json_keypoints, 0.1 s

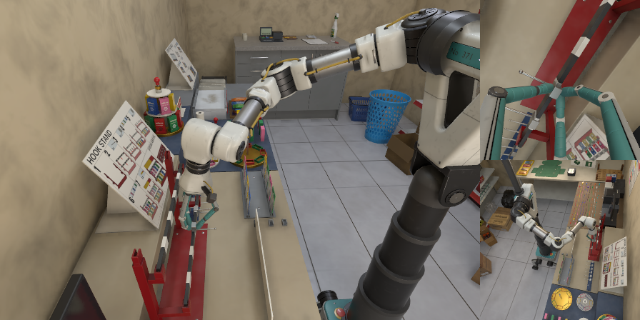R 639 -48 161, 17 0 -99, 99 1 17, 6, tips 0 -18 198, 3 3 199, -5 3 199. Base. Camera 531 526 760, -5 -83 -55, -100 6 0
{"arm": {"points": [618.3, -48.4, 279.0, 626.0, -48.3, 158.5, 651.7, -48.0, 163.0], "thumb": [0.0, -17.9, 198.3], "index": [3.1, 3.4, 199.5], "middle": [-4.6, 3.5, 199.0]}, "base": [0.0, 0.0, 0.000]}

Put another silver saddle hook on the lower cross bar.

{"arm": {"points": [618.5, -48.2, 268.7, 620.8, -48.2, 147.3, 657.6, -47.7, 153.7], "thumb": [0.0, 0.0, 192.5], "index": [-20.4, -12.1, 186.6], "middle": [18.1, -10.6, 187.2]}}
